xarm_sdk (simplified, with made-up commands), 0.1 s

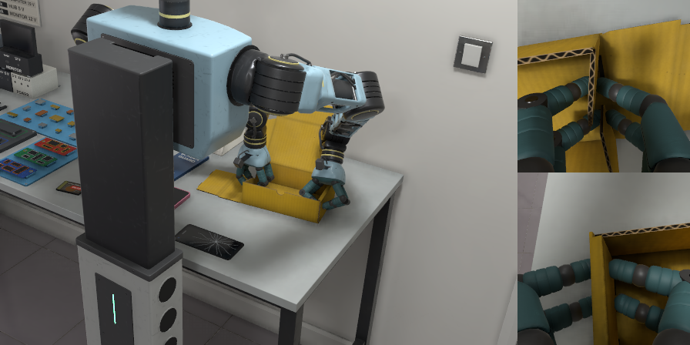R 379 -205 19, -59 -21 -78, -15 98 -15, 4, tips 19 -10 108, 19 10 106, -19 17 106, -19 -7 106. L 374 8 17, 0 0 -100, -4 100 0, 0, tips 18 -2 127, 19 -16 128, -19 -7 125, -19 8 125. Base. Camera -971 -872 986, 73 47 -50, 56 -83 5
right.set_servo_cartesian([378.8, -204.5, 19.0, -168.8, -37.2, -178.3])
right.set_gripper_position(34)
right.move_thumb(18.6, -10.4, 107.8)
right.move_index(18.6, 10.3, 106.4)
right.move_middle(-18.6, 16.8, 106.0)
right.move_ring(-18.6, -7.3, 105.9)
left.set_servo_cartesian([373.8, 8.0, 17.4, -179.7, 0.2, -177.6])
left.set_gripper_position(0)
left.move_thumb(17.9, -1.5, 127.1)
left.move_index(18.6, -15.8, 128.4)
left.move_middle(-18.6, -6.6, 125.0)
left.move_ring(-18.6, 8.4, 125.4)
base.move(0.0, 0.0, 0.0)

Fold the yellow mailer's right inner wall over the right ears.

right.set_servo_cartesian([373.8, -204.6, 9.2, -162.9, -40.7, -180.7])
right.set_gripper_position(0)
right.move_thumb(18.6, -7.2, 106.5)
right.move_index(18.6, 6.5, 105.1)
right.move_middle(-18.6, 16.5, 105.8)
right.move_ring(-18.6, -6.3, 105.0)
left.set_servo_cartesian([375.0, 8.0, 15.9, -179.7, 0.0, -177.7])
left.move_thumb(18.0, -8.2, 123.5)
left.move_index(18.6, -5.1, 124.6)
left.move_middle(-18.6, 0.1, 121.3)
left.move_ring(-18.6, 0.4, 122.3)
base.move(0.0, -0.1, 0.0)
